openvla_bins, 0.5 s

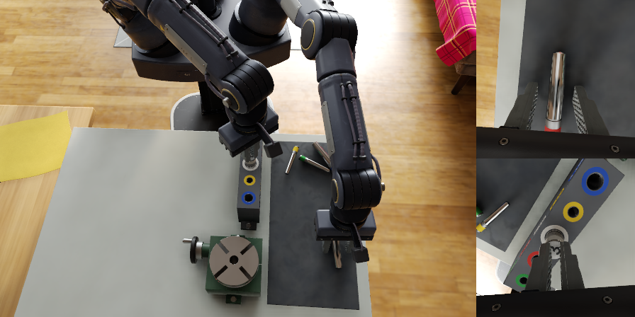R 25 -11 847, 5 48 88, -82 52 -24, 9. L 215 193 864, 5 62 78, -100 2 4, 38. Camera 874, -5 -48 -88

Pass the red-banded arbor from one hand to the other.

128 128 128 128 128 128 77 128 127 128 128 128 128 89
